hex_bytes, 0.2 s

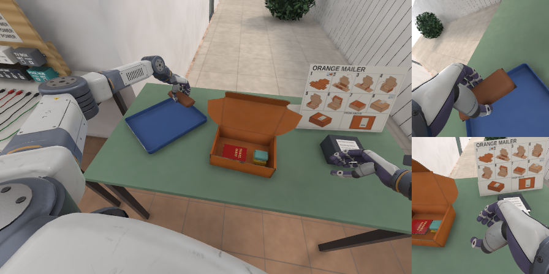R 414 467 266, -57 77 29, 46 0 89, 39, tips 15 20 124, 21 74 125, 4 74 125, -12 75 122, -27 77 109. L -119 516 686, 0 100 0, -72 1 -69, 50, tips 16 -10 125, 21 -74 125, 4 -74 126, -13 -73 122, -28 -73 109. Base. Head 24 51. Camera 1409, 0 77 64, 100 0 0

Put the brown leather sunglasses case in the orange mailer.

8008008008008008009728008008008008008008008008008008008008008008007FE8027E8800800800A3A800800800800800800800800800800800800800800800800800800800800
